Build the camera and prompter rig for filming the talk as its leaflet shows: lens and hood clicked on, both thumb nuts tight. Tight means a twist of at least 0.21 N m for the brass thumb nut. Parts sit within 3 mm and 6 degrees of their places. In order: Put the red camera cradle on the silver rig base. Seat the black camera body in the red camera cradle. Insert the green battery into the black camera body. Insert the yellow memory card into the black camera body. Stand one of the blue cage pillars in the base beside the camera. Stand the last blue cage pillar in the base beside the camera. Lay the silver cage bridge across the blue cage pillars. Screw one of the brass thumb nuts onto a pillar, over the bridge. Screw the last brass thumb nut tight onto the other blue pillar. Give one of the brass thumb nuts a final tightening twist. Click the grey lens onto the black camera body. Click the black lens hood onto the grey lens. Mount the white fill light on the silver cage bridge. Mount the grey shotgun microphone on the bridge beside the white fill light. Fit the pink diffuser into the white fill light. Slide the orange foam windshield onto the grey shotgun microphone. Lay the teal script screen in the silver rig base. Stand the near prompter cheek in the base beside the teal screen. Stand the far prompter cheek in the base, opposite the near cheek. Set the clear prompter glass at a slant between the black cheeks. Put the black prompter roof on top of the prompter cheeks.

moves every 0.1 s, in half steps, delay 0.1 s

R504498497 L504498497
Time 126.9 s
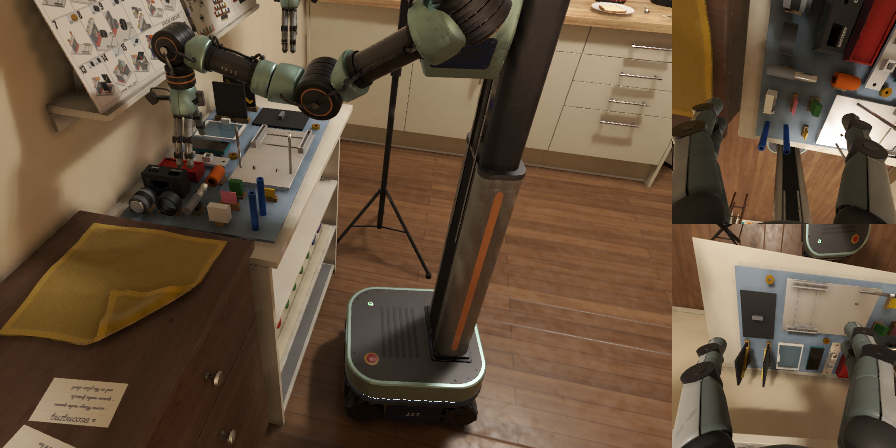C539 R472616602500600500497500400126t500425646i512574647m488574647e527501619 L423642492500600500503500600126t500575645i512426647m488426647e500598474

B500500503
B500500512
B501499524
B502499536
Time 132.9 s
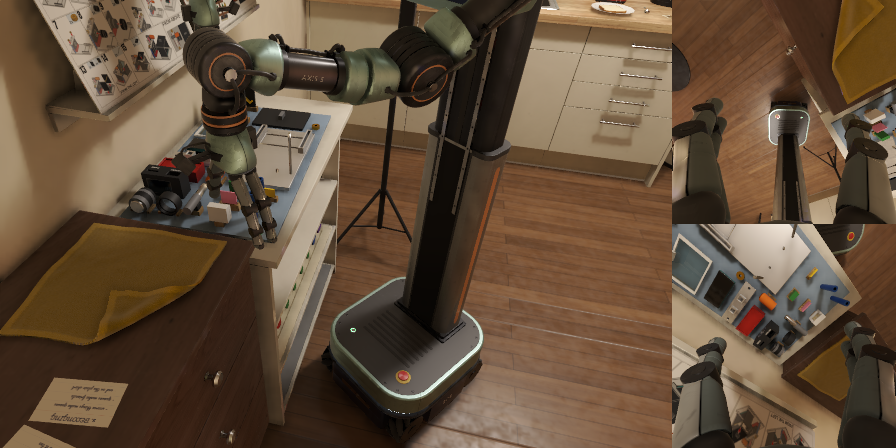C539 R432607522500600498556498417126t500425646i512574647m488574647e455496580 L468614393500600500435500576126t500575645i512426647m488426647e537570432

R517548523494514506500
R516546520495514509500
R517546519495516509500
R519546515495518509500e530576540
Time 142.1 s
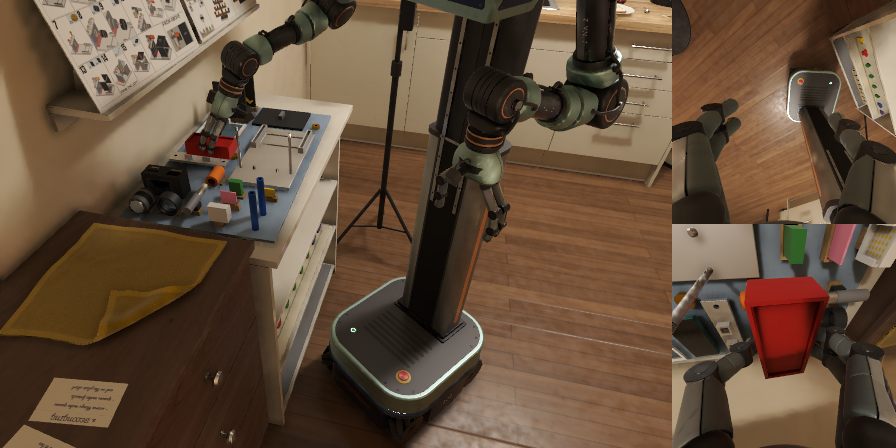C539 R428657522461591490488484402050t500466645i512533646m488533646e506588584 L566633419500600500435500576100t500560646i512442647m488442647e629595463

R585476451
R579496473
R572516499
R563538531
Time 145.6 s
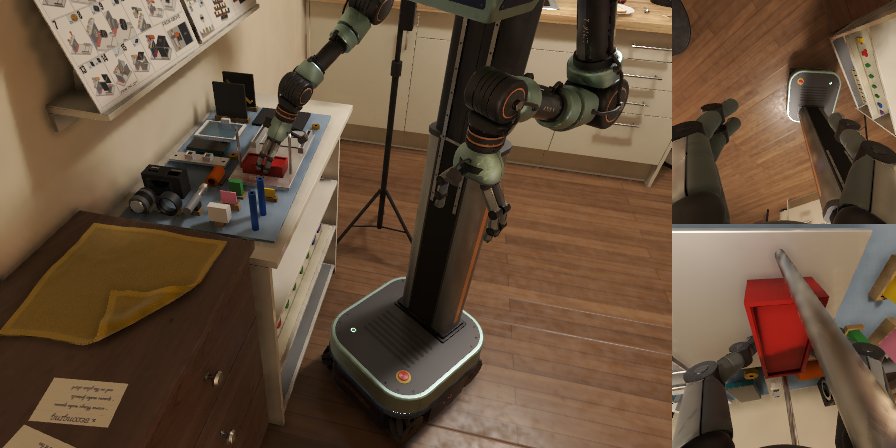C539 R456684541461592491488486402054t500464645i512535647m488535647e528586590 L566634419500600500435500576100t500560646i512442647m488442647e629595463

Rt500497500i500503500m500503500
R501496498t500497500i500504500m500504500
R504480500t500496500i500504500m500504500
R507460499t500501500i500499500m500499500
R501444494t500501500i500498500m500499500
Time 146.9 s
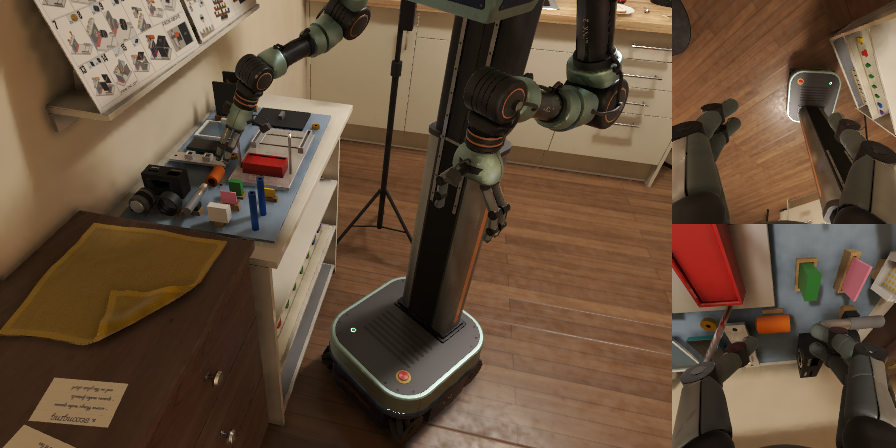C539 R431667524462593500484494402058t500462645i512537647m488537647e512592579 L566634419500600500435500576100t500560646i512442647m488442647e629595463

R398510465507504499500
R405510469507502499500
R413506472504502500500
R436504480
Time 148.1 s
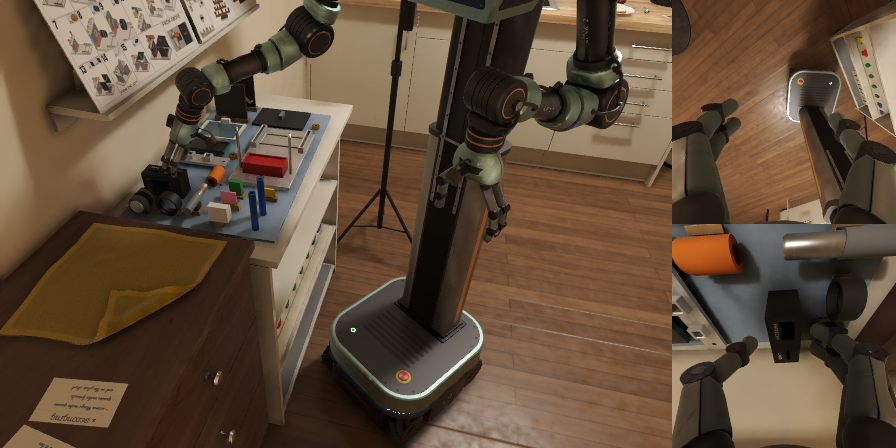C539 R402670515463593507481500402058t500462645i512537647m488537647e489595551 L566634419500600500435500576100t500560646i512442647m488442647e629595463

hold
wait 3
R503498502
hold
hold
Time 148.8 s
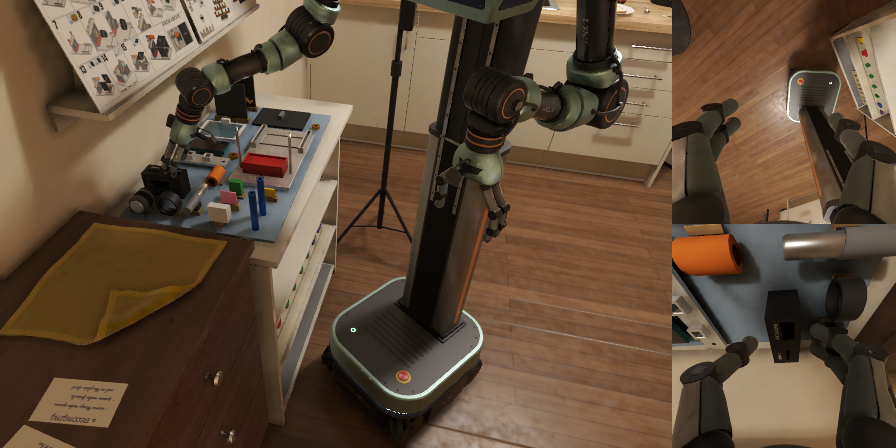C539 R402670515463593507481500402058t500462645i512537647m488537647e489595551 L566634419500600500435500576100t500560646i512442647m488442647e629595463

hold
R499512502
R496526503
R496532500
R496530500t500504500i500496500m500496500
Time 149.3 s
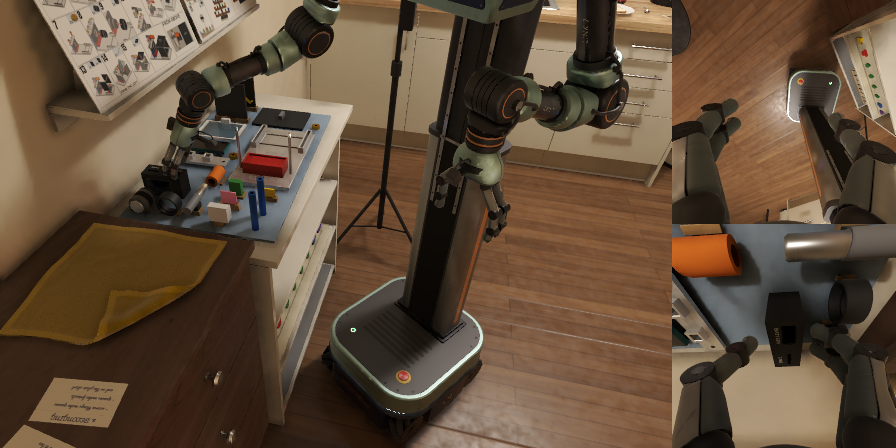C539 R401673515463593507481500402058t500462645i512537647m488537647e488595550 L566634419500600500435500576100t500560646i512442647m488442647e629595463

R497526501t500505500i500495500m500495500
R497518501i500495500m500495500
R501510503t500505500i500495500m500495500
R502502501t500504500i500495500m500495500
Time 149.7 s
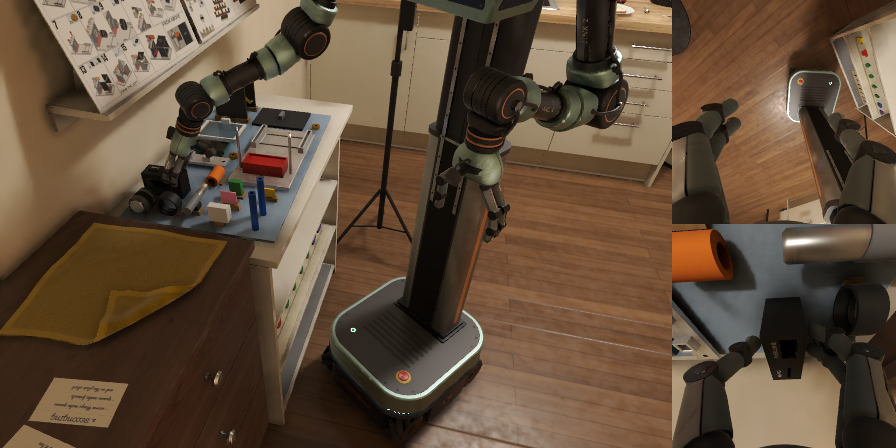C539 R400679515463593507481500402049t500466645i512532647m488532647e486594546 L566634419500600500435500576100t500560646i512442647m488442647e629595463

R502498501t500504500i500495500m500495500
R502496501t500504500i500495500m500501500
R502490501t500507499i500495499m500495499
R501482503t500520494i500485496m500484496
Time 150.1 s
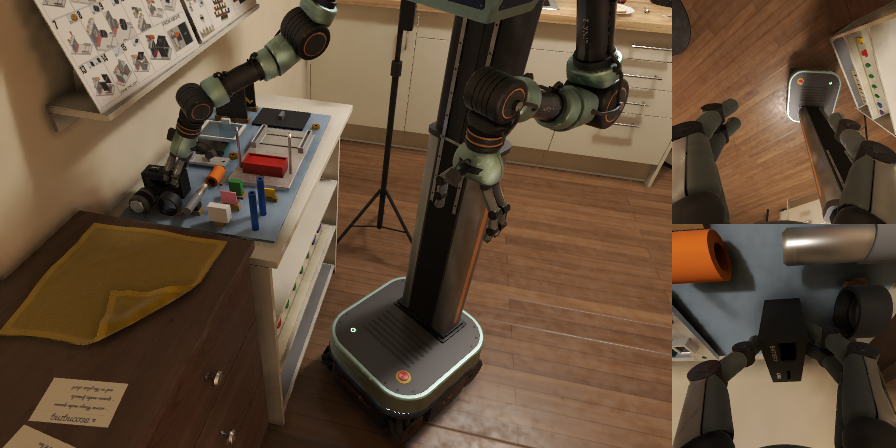C539 R400679515463593507481500402044t500469645i512529647m488530647e486594546 L566634419500600500435500576100t500560646i512442647m488442647e629595463

R502478501t500532487i500475491m500473491
R502480501t500534484i500472490m500472490
R503484499t500535484i500471490m500471489
hold
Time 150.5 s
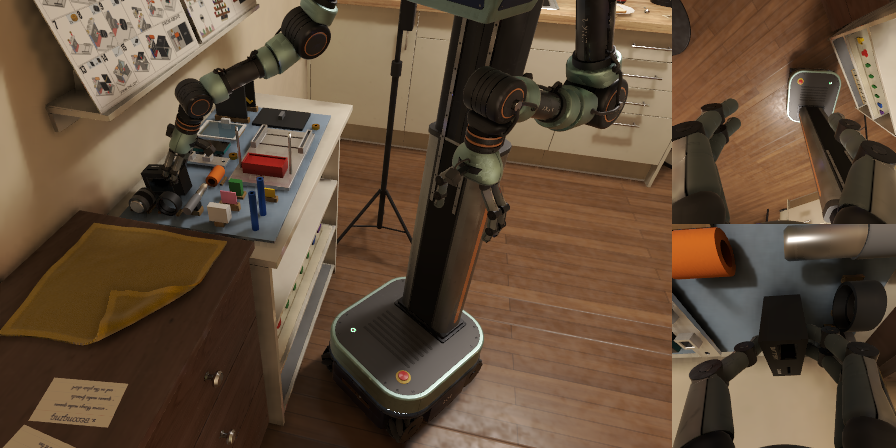C539 R400676515463593507481500402040t500471645i512528646m488528647e487594548 L566633419500600500435500576100t500560646i512442647m488442647e629595463

hold
hold
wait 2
R501494498
hold
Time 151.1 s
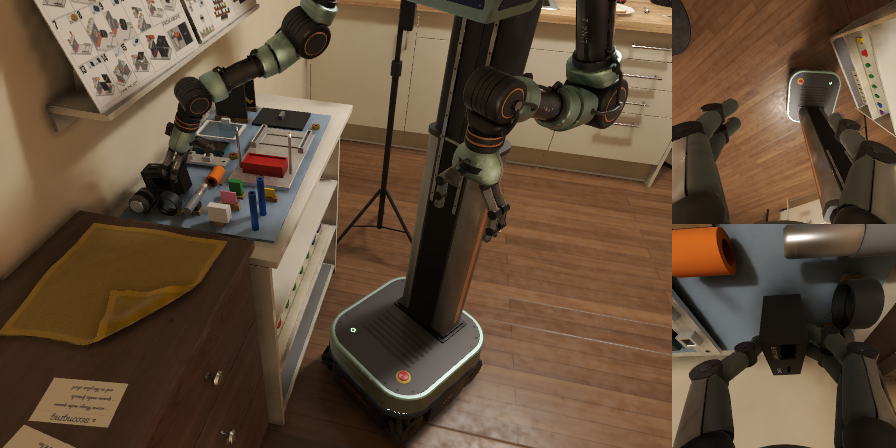C539 R400676515464593507481500402039t500472645i512528646m488528647e487594548 L566633419500600500435500576100t500560646i512442647m488442647e629595463

hold
hold
R516484509501500503500
R530470519
R550456530500500504500
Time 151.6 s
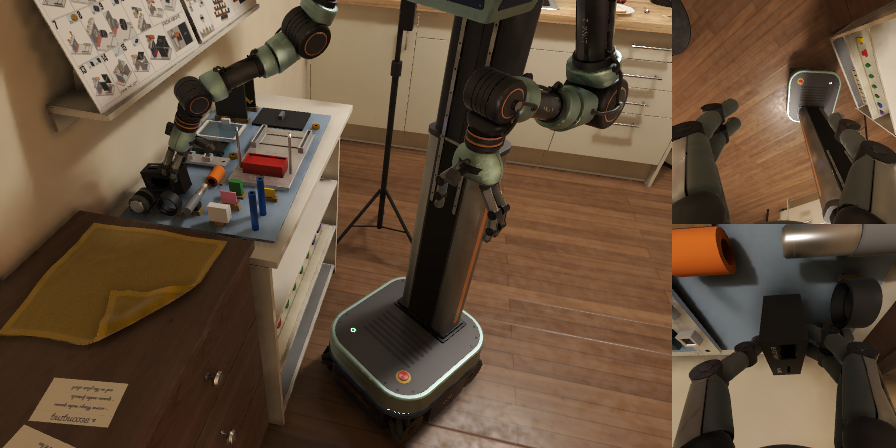C539 R401675515463593507481500402039t500472645i512528646m488528647e488595549 L566634419500600500435500576100t500560646i512442647m488442647e629595463

R564446536501500507500
R577444534501500507500
R586442530502502508500
R592448520502502508500
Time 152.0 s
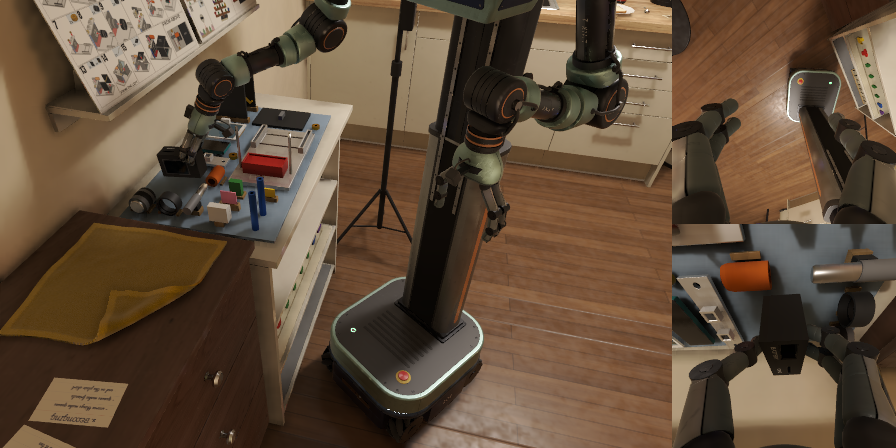C539 R416663523459591507481499402039t500472645i512528646m488528647e502595570 L566633419500600500435500576100t500560646i512442647m488442647e629595463

R594454512502500508500
R602460507501500507500
R603466505501500507500
R605476504501500507500
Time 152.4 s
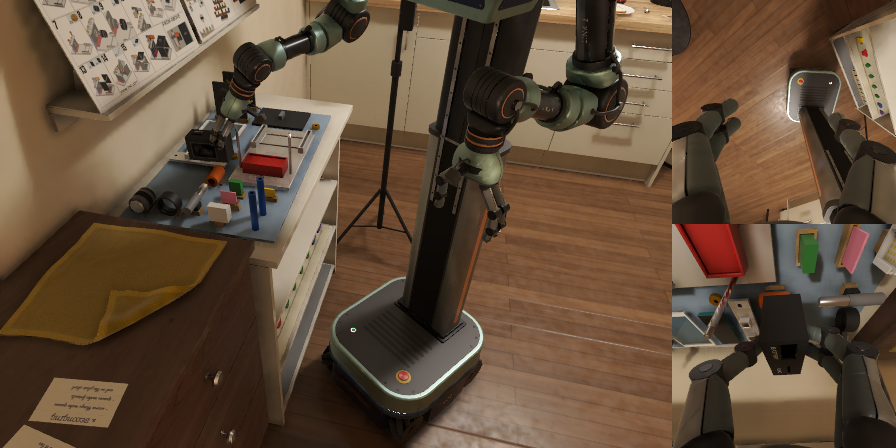C539 R433655525455589508481499402039t500472645i512528646m488528647e514593578 L566634419500600500435500576100t500560646i512442647m488442647e629595463

R607488510501500507500
R597506520
R584524534
R561540546502500501500
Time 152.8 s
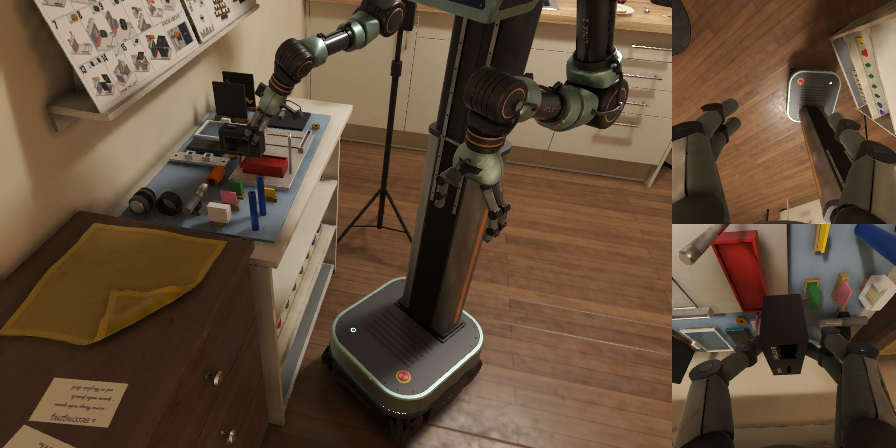C539 R455653528452587508481499402039t500472645i512528646m488528647e537590580 L566634419500600500435500576100t500560646i512442647m488442647e629595463

R540550552
R519542543
R508528527
R502512513
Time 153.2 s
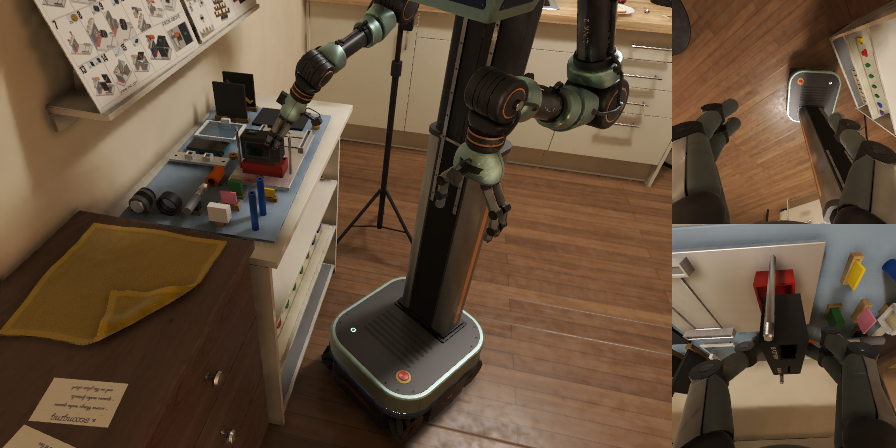C539 R465663538451587508481499402039t500472645i512528646m488528647e544584587 L566633419500600500435500576100t500560646i512442647m488442647e629595463

hold
R503496499
hold
hold
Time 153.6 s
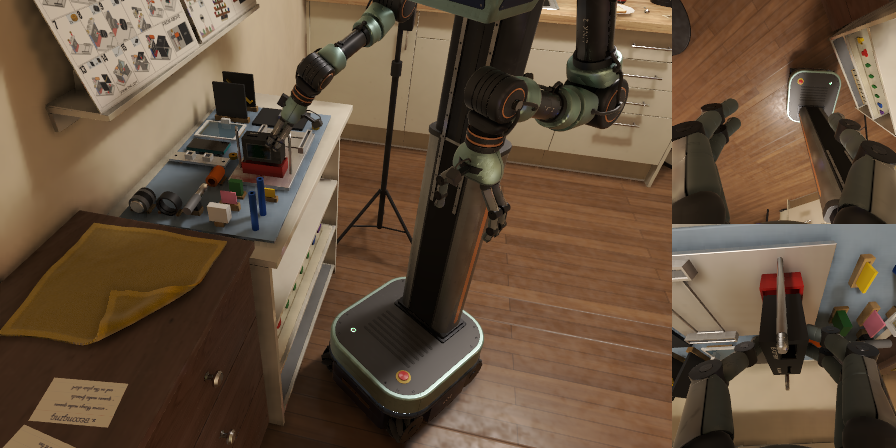C539 R465665539452587509481499402039t500472645i512528646m488528647e544583587 L566633419500600500435500576100t500560646i512442647m488442647e629595463

hold
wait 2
R501498498
hold
R500498500
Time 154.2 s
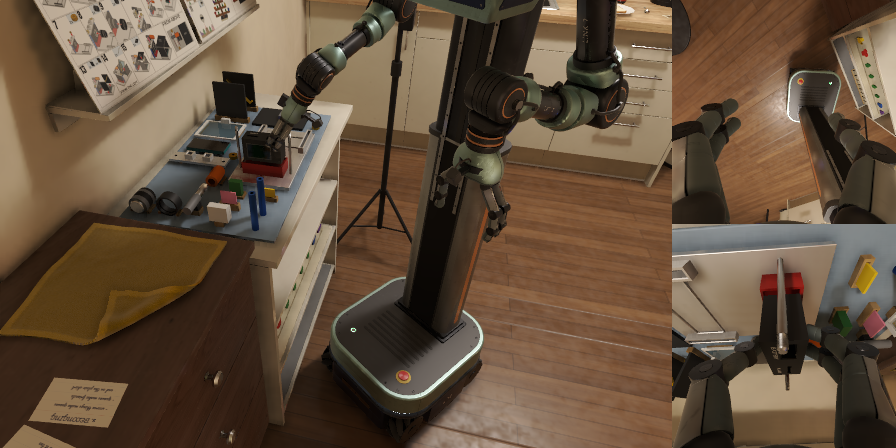C539 R465665539452587509481499402039t500472645i512528646m488528647e544583587 L566633419500600500435500576100t500560646i512442647m488442647e629595463

hold
hold
R498496499500502496500
R497496498499502490500
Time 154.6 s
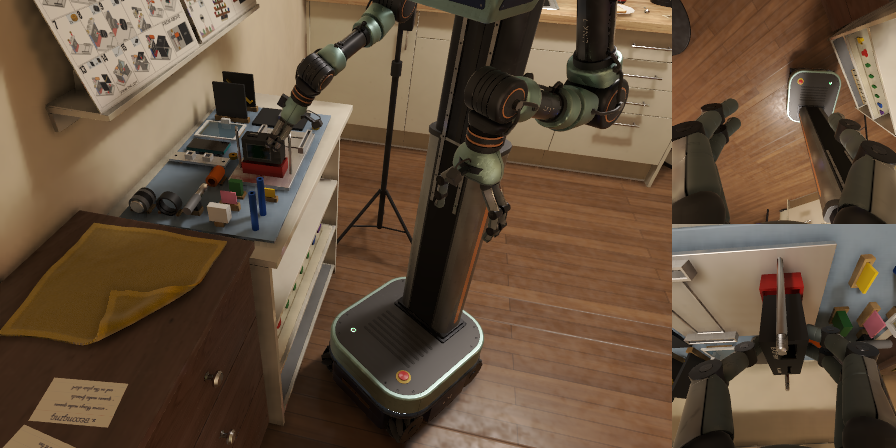C539 R465665539452587509481499402039t500472645i512528646m488528647e544583587 L566633419500600500435500576100t500560646i512442647m488442647e629595463

R497502498
R498508499499500497500
R502506501
R501500503
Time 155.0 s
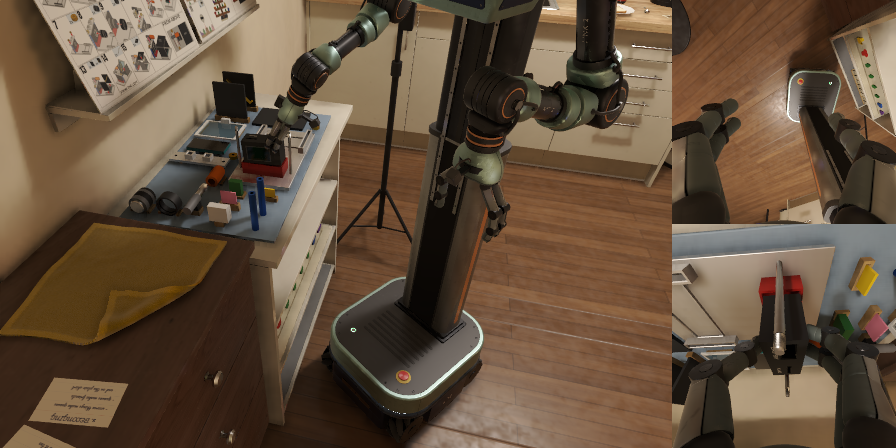C539 R464667539457590508480500402039t500472645i512528646m488528647e540584588 L566633419500600500435500576100t500560646i512442647m488442647e629595463

R501498503
R501498503501500503500
R502500501502500505500
R504504497501500507500
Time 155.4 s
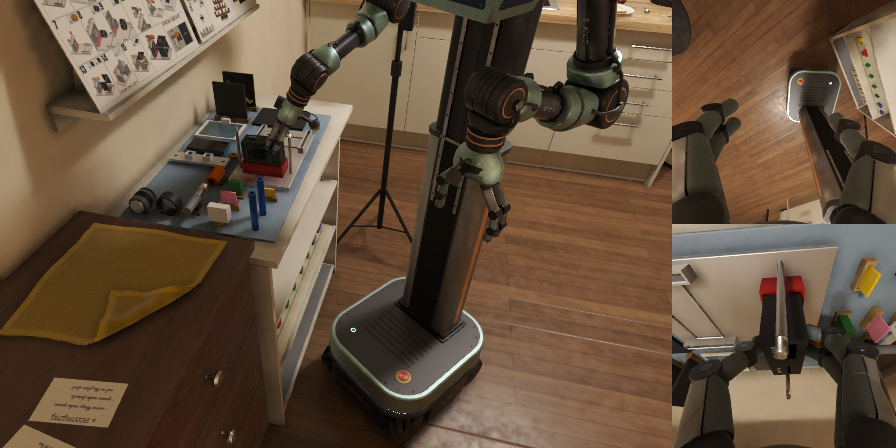C539 R464667540456589508480500402039t500472645i512528646m488528647e541584588 L566633419500600500435500576100t500560646i512442647m488442647e629595463

R506506497502500508500
R505504498502500508500
R504502500501500507500
R503500499
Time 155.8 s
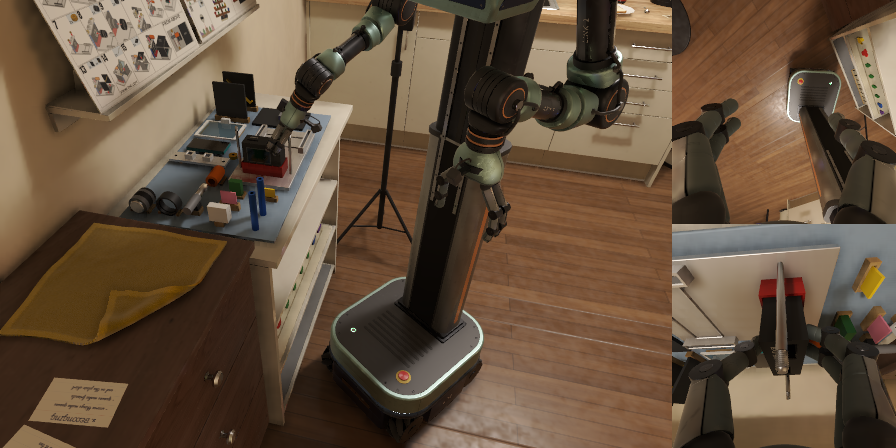C539 R465668539452587509480500402039t500472645i512528646m488528647e544585585 L566633419500600500435500576100t500560646i512442647m488442647e629595463

hold
hold
R500500500501500498500t500527490i500478494m500477492
Rt500509498i500492499m500492499
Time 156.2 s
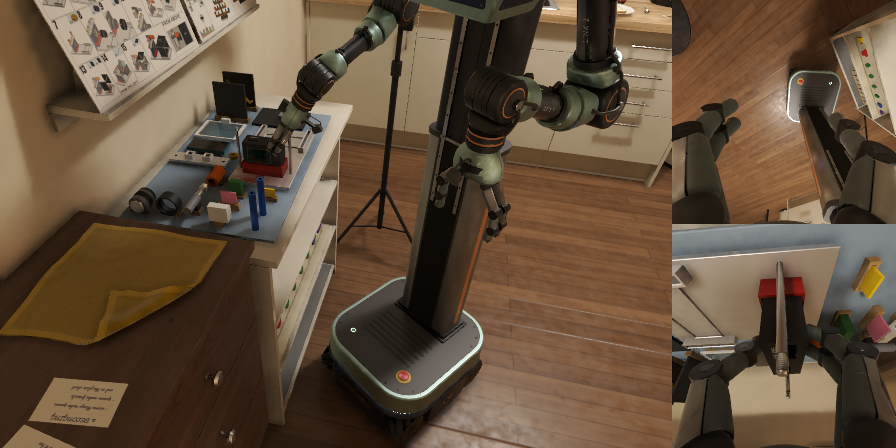C539 R465668539451587509480499402039t500472645i512528646m488528647e545585585 L566633419500600500435500576100t500560646i512442647m488442647e629595463

Rt500499500i500501500m500501500
Rt500498500i500502500m500502500
Rt500497500i500503500m500503500
R502496501t500497500i500504500m500504500
R504482500t500496500i500504500m500504500
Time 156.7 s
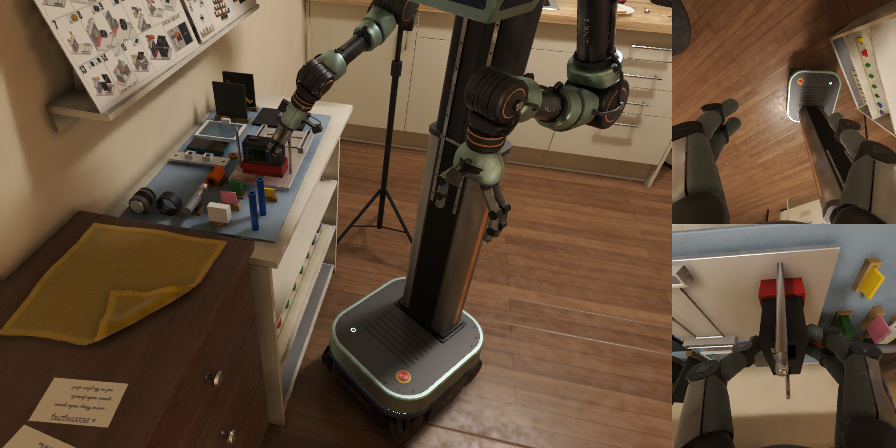C539 R465668539451587509480500402045t500469645i512531646m488531647e544585585 L566634419500600500435500576100t500560646i512442647m488442647e629595463

R506468497t500503500i500496500m500495499
R505462491499500497500t500510500i500489500m500490499
R498464483498500495500t500504500i500497500m500496499
R482466462497500485500t500515496i500489497m500489497
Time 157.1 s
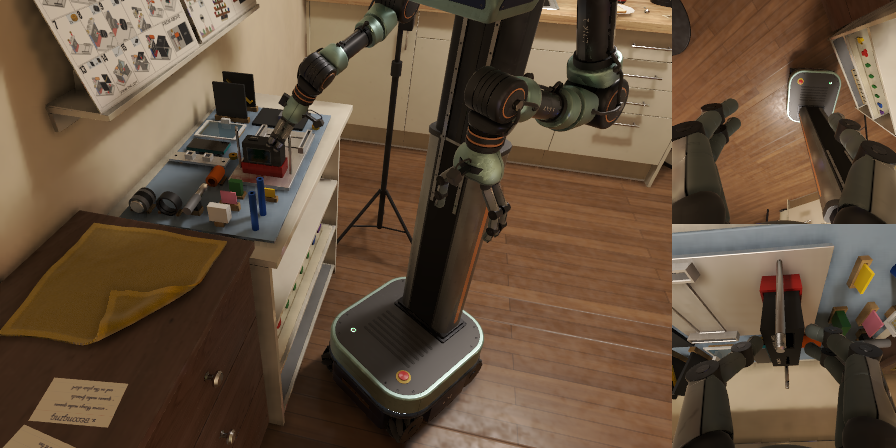C539 R466663539452587509480500402042t500470645i512529647m488529646e545583587 L566633419500600500435500576100t500560646i512442647m488442647e629595463

R466474446496500475500t500504500i500496500m500496500
R449494435495500465500m500497501
R437516432493498459500t500503500i500497500m500498500
R430532440491498458500t500517494i500487496m500487496
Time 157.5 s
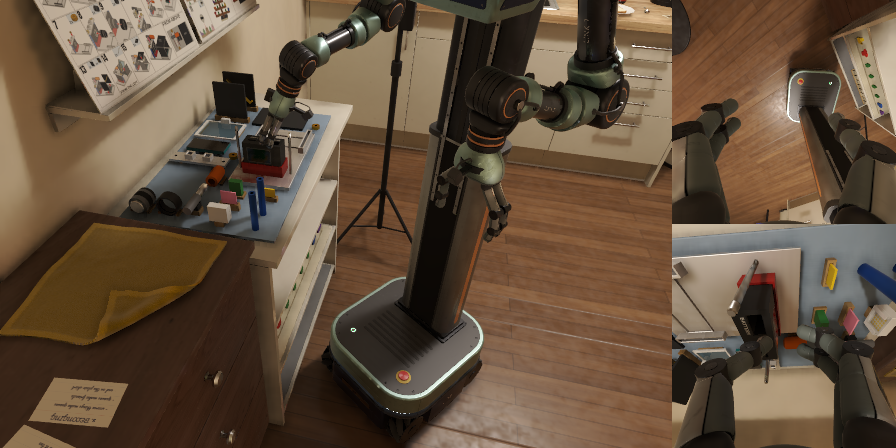C539 R460659528467594506480500402027t500478644i512522646m488522646e532590582 L566633419500600500435500576100t500560646i512442647m488442647e629595463

R431540452492500461500t500503500i500497500m500498500
R436540462495500472500t500494503i500504502m500503502
R442536468495500484500t500489504
R460528477
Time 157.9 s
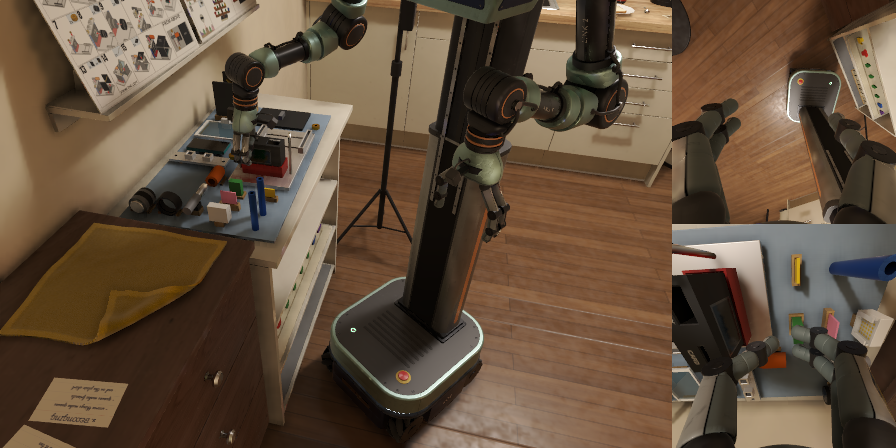C539 R446667517494600502481501402017t500484644i512517646m488518645e508596569 L566633419500600500435500576100t500560646i512442647m488442647e629595463

R476516489
R489508496
R498500499
hold
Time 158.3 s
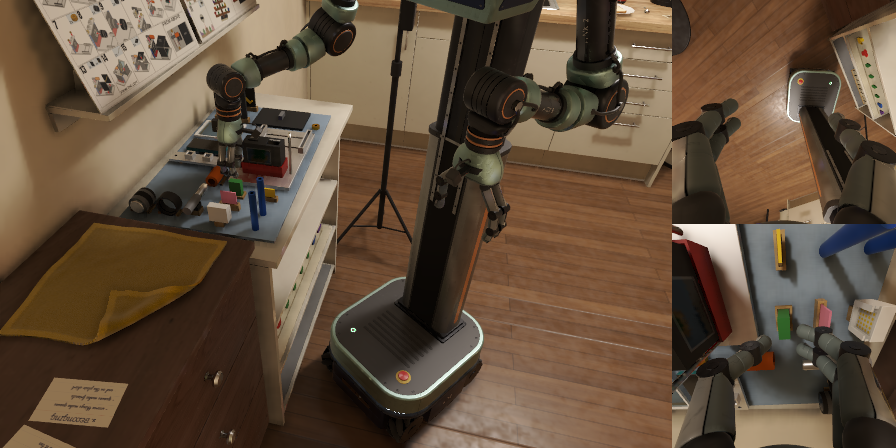C539 R439671514497600501481500402028t500477645i512522647m488522647e502597562 L566634419500600500435500576100t500560646i512442647m488442647e629595463

hold
hold
hold
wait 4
R501514503
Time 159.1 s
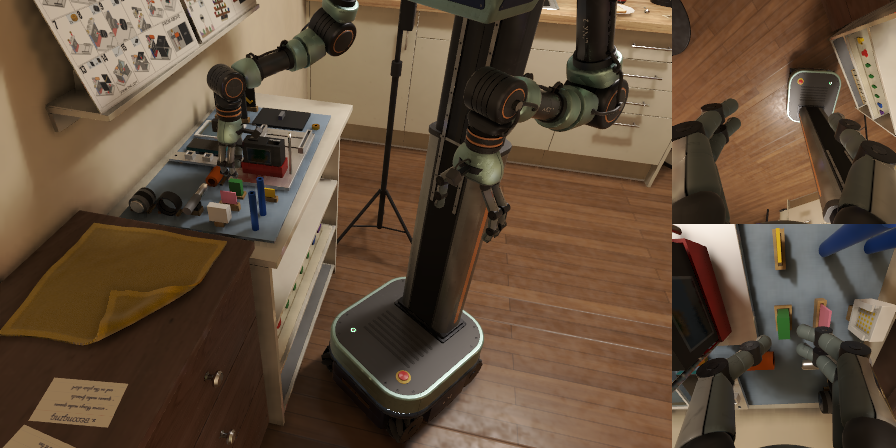C539 R439671514496600501481500402028t500477645i512522647m488522647e503597562 L566634419500600500435500576100t500560646i512442647m488442647e629595463

R501528503501498498500
R499532502
R500530500500500500500t500504500i500495500m500496500
R500526500t500505500i500494500m500495500
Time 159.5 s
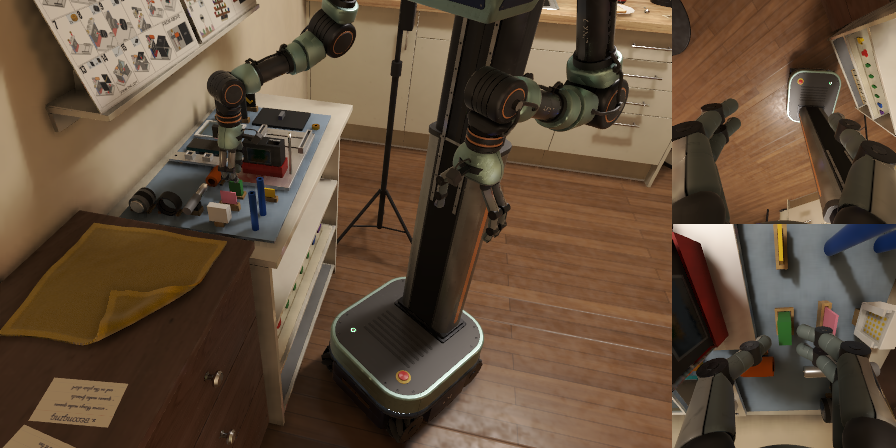C539 R439676514497600501482500402028t500477645i512522647m488522647e502598560 L566634419500600500435500576100t500560646i512442647m488442647e629595463

R502522501t500505500i500494500m500495500
R503512502t500505500i500494500m500495500
R503504502t500505500i500494500m500495500
Rt500505500i500494500m500495500
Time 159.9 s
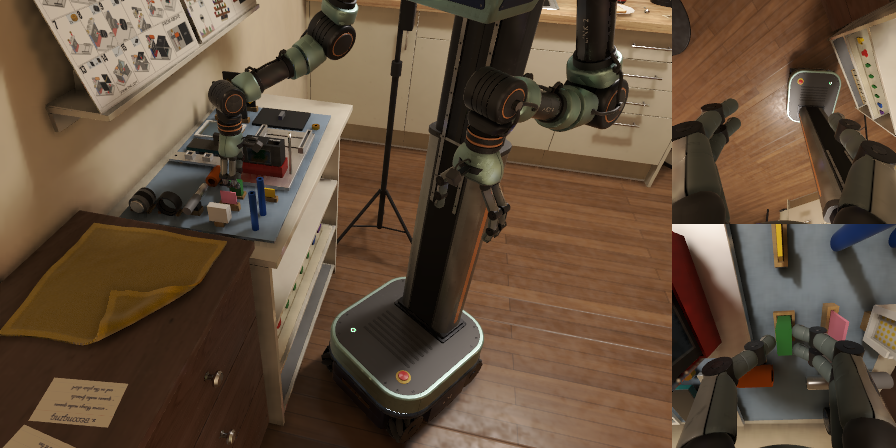C539 R439681514497600501481500402015t500483646i512515647m488516647e502598558 L566634419500600500435500576100t500560646i512442647m488442647e629595463

R502496501t500506498i500494498m500495498
R502490501t500519491i500485493m500485494
R502482501t500530482i500475487m500476488
R502480501t500533479i500473485m500474486
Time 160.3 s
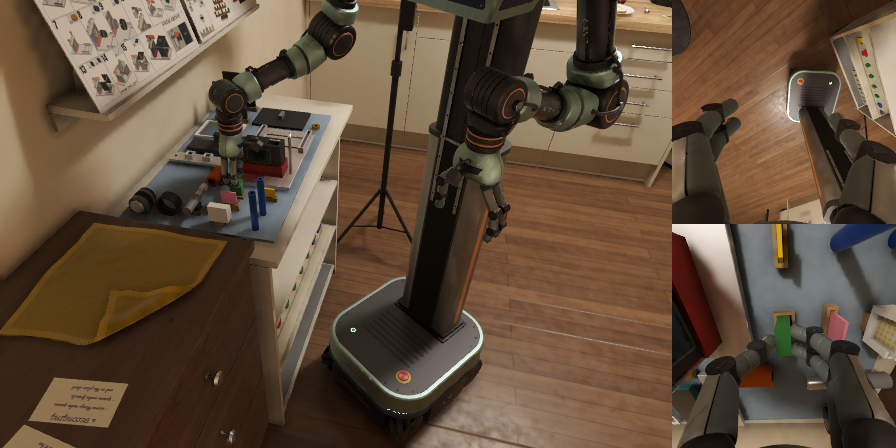C539 R439680514497600501481500402012t500485645i512513647m488514647e502598559 L566634419500600500435500576100t500560646i512442647m488442647e629595463

R500482500t500533479i500472485m500473486
R500488500t500532480
hold
hold
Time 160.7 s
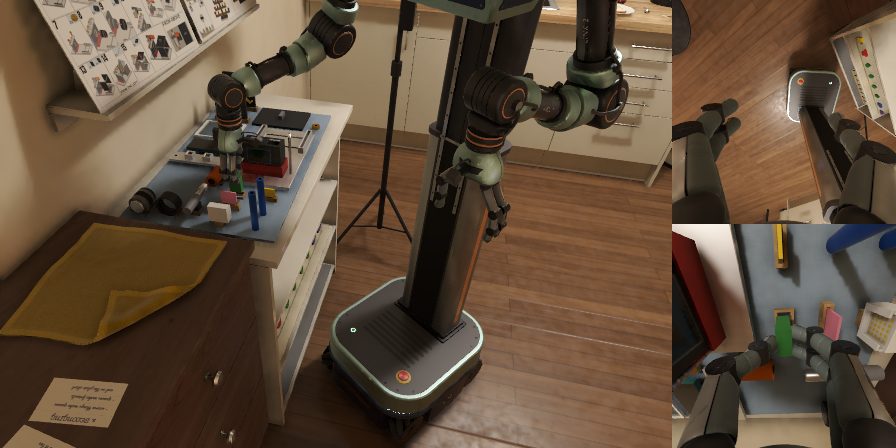C539 R439678514497600501481500402010t500486645i512513647m488514646e502598559 L566634419500600500435500576100t500560646i512442647m488442647e629595463

hold
R507482508
R514464517
R522444526
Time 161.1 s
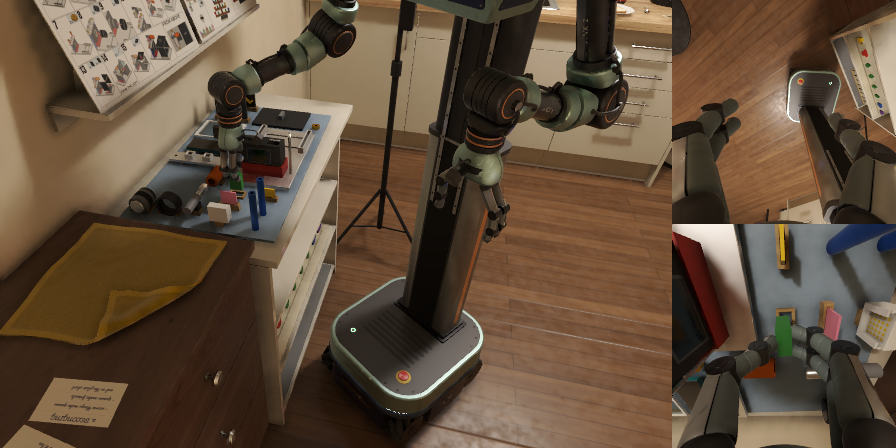C539 R440674516497600501481500402010t500486645i512513647m488514646e503597563 L566634419500600500435500576100t500560646i512442647m488442647e629595463

R529430535498502499500
R536422541496502500500
R546422544496502500500
R553430548
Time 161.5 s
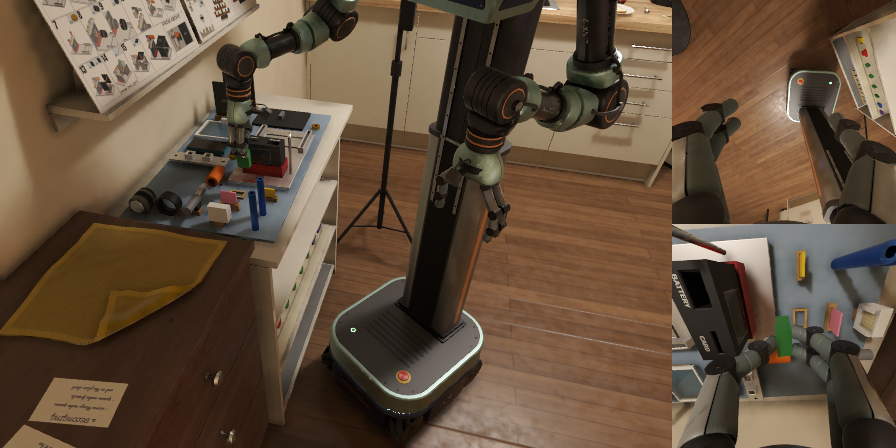C539 R446660522496600499480498402010t500486645i512513647m488514646e504592576 L566634419500600500435500576100t500560646i512442647m488442647e629595463

R558440556498502499500
R558466556
R555488554
R541500541
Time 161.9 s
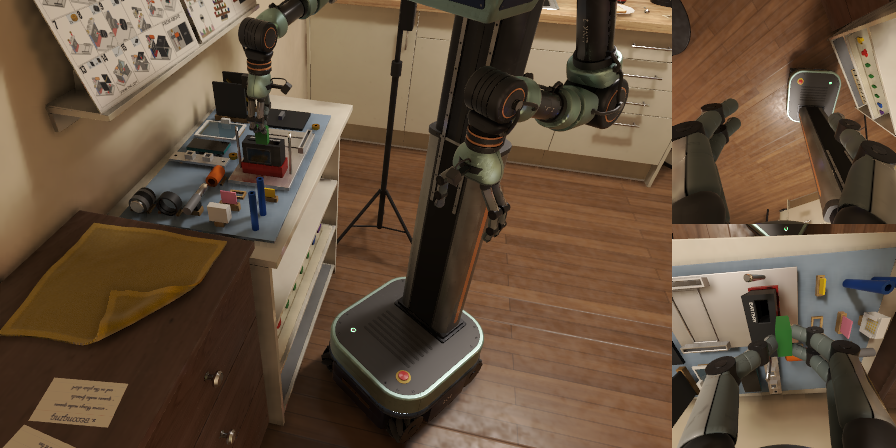C539 R458650534496600498479497402010t500486645i512513647m488514646e501574599 L566633419500600500435500576100t500560646i512442647m488442647e629595463

R525504525
R512504511499500497500
hold
hold
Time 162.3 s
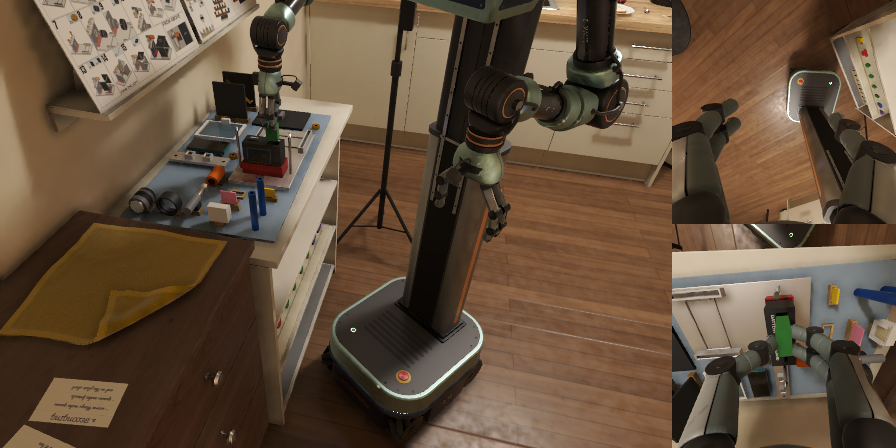C539 R463651539497600498479497402010t500486645i512513647m488514646e498564606 L566633419500600500435500576100t500560646i512442647m488442647e629595463

R502498501
hold
hold
hold
R501508498499502502500
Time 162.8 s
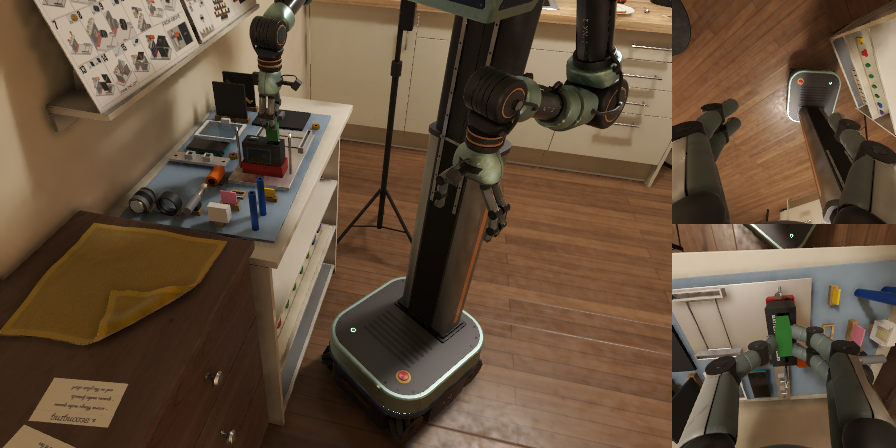C539 R463651539498600498479497402010t500486645i512513647m488514646e498563606 L566633419500600500435500576100t500560646i512442647m488442647e629595463

R498518499
R500520500
R503522499
R502528501
